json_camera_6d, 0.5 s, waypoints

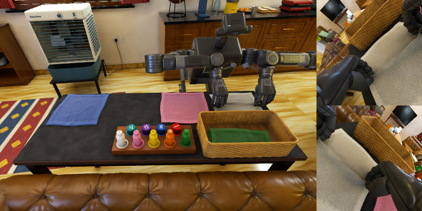R 320 -10 875, 2 78 63, 18 62 -77, 1, tips 16 45 121, 22 60 125, 3 61 125, -13 55 122, -28 57 109. L 522 -14 874, 2 78 63, 16 -62 77, 0, tips 17 -44 122, 23 -59 125, 5 -56 124, -13 -53 122, -28 -56 110. Base. Camera 572, -2 -77 -64
{"right": {"position": [0.320, -0.010, 0.875], "rotation": [0.984, -0.123, 0.126, 0.175, 0.616, -0.768], "gripper": 0.001, "thumb": [0.016, 0.045, 0.121], "index": [0.022, 0.060, 0.125], "middle": [0.003, 0.061, 0.125], "ring": [-0.013, 0.055, 0.122], "little": [-0.028, 0.057, 0.109]}, "left": {"position": [0.522, -0.014, 0.874], "rotation": [-0.987, -0.088, 0.134, 0.160, -0.623, 0.766], "gripper": 0.000, "thumb": [0.017, -0.044, 0.122], "index": [0.023, -0.059, 0.125], "middle": [0.005, -0.056, 0.124], "ring": [-0.013, -0.053, 0.122], "little": [-0.028, -0.056, 0.110]}, "base": [0.000, 0.000, 0.000]}

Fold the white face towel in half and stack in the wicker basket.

{"right": {"position": [0.320, -0.019, 0.868], "rotation": [0.984, -0.121, 0.128, 0.175, 0.623, -0.762], "gripper": 0.000, "thumb": [0.019, 0.070, 0.108], "index": [0.020, 0.041, 0.118], "middle": [0.004, 0.050, 0.121], "ring": [-0.013, 0.055, 0.122], "little": [-0.028, 0.057, 0.109]}, "left": {"position": [0.521, -0.024, 0.868], "rotation": [-0.986, -0.091, 0.138, 0.164, -0.629, 0.760], "gripper": 0.000, "thumb": [0.019, -0.069, 0.108], "index": [0.020, -0.040, 0.117], "middle": [0.005, -0.050, 0.121], "ring": [-0.013, -0.054, 0.122], "little": [-0.028, -0.056, 0.110]}, "base": [0.000, 0.000, -0.001]}
